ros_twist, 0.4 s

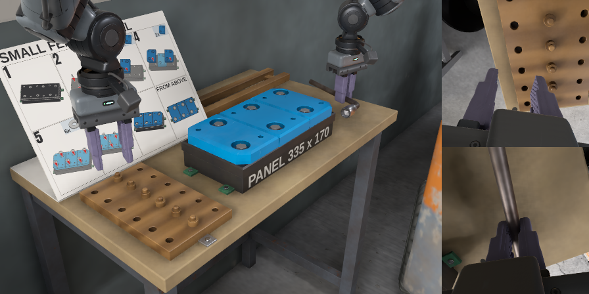R 145 -353 22, 0 0 -100, -28 -96 0, 13. L 205 316 112, 0 0 -100, -34 -94 0, 40. Base. Camera -400 700 511, 60 -64 -48, -74 -68 -1

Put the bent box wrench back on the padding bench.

right_twist: {linear: {x: 0.000, y: 0.000, z: -0.066}, angular: {x: 0.00, y: 0.00, z: 0.00}}
right_gripper: {position: 0.000}
left_twist: {linear: {x: 0.000, y: 0.000, z: 0.000}, angular: {x: 0.00, y: 0.00, z: 0.00}}
left_gripper: {position: 0.040}
cmd_vel: {linear: {x: 0.000, y: 0.000}, angular: {z: 0.000}}
